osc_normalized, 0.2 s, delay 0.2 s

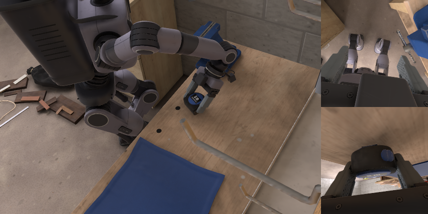R 314 -452 42, -61 -23 -76, 36 -93 -1, 71. L 404 -3 203, 0 0 -100, 0 -100 0, 94. Camera 195 -1254 974, 0 66 -75, 98 -16 -14

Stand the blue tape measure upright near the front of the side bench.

[0.014, 0.005, 0.052, 0.156, -0.188, 0.322, -0.31, 0.000, 0.000, 0.000, 0.000, 0.000, 0.000, -1.00]
